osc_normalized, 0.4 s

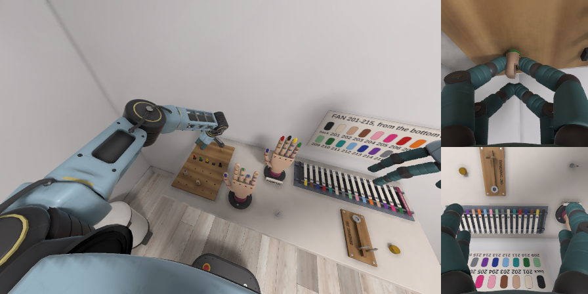R 419 -329 316, 0 0 -100, 0 100 0, 112, tips 19 -66 131, 19 66 131, -19 66 131, -19 -66 131. L 603 295 38, 12 48 -87, -97 23 0, 8, tips 18 10 129, 19 -14 130, -19 -4 130, -19 4 130. Base. Camera 129 25 616, 63 22 -75, 33 -94 0

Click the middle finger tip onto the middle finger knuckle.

[0.000, 0.000, 0.000, 0.000, 0.000, 0.000, -1.00, 0.000, 0.000, 0.000, 0.000, 0.000, 0.000, 0.000, 0.000, 0.000, 0.000, 0.000, 0.000, -0.147, -0.174, 0.379, -0.006, -0.003, 0.013, 1.00, 0.000, 0.066, 0.070, 0.000, -0.075, 0.122, 0.000, -0.068, 0.131, 0.000, 0.068, 0.131, 0.000, 0.000, 0.000]
